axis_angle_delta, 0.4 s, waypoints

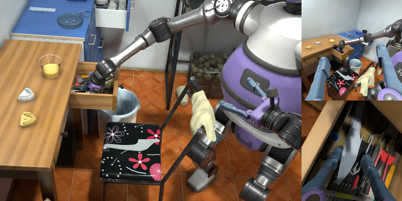R 514 -637 27, 25 -45 -86, -51 -81 28, 42. L 462 76 474, -15 -99 -7, -92 11 37, 100. Camera 1267 426 1155, -57 -49 -67, -70 71 8

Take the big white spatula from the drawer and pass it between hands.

right position: 0.2 0.1 -0.1; rotation: 0.69 -0.49 0.53 3.4
left position: 0.0 0.0 0.0
